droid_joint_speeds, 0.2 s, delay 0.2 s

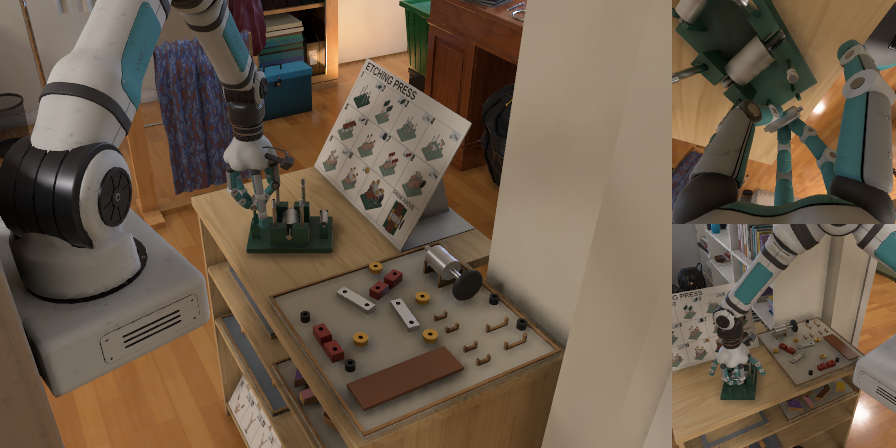R joints -37 50 93 0 38 -104, 516 345 97, -1 0 -100, -77 64 0, 13, tips 0 -16 147, 89 -29 145, 8 12 147, -8 12 146, -89 -29 145. Torso joints 742. Base. Camera -127 -704 842, 53 64 -55, 77 -64 -1

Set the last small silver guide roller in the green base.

[0.00, 0.03, -0.02, 0.00, -0.02, 0.00, 1.00, 0.000, 0.000, 0.000, 0.000, 0.000, 0.000, 0.000, 0.000, 0.000, 0.000, 0.000, 0.000, 0.000, 0.000, 0.000, 0.000, 0.000, 0.000, 0.00]
